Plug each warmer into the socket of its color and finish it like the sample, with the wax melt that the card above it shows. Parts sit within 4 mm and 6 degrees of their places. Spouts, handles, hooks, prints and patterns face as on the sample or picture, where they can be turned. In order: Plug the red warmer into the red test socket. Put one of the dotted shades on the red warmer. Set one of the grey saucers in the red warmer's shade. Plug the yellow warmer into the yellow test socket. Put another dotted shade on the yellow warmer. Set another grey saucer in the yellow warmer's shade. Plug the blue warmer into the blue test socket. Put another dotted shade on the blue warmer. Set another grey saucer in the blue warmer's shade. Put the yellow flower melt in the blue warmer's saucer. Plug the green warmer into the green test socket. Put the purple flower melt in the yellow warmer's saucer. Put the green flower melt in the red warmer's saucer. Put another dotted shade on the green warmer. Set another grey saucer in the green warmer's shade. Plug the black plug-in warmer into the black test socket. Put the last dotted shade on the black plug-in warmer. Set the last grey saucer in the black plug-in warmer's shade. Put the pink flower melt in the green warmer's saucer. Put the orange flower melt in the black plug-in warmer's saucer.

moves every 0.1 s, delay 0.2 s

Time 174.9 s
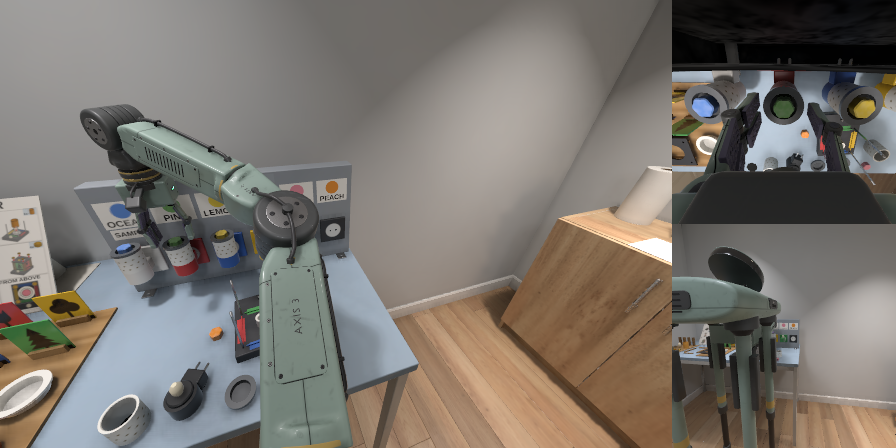C530 R401573364497600509595500530065e480546325

R505501463500504500500e520494500
R507511455500506500500e524497501
R507518453499507500500e522501502
R507522452499507500500e519502502
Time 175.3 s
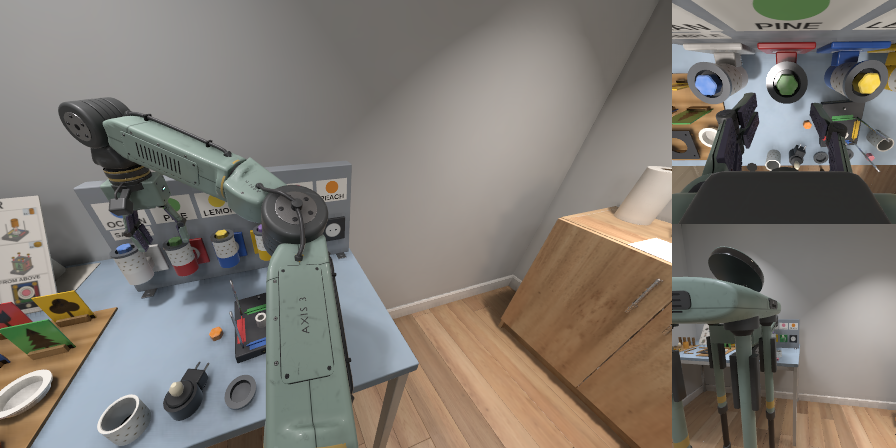C530 R402571354497599510596500528068e485543325

R506523452499507500500e516502502
R507524451499508500500
R507525452499508500500
R507525453499508500500
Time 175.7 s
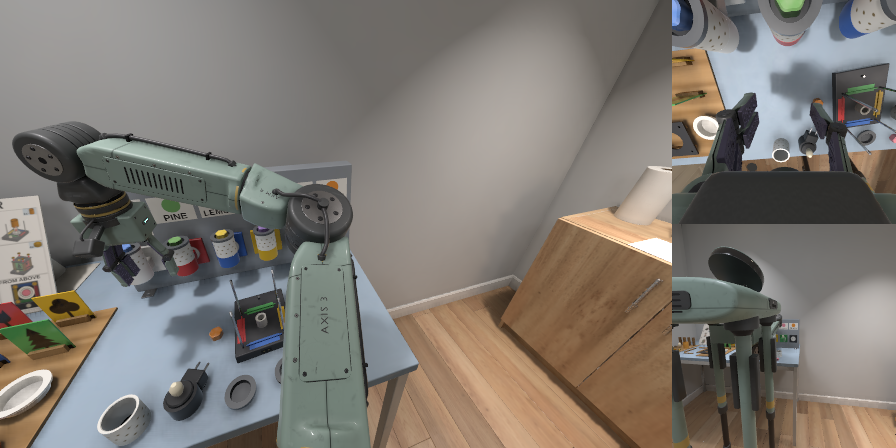C530 R405579335498599511598500518068e493543325

R507525454499508500500
R507526454499507500500e497512505
R507527453499507500500e493513506
R506525454499506500500
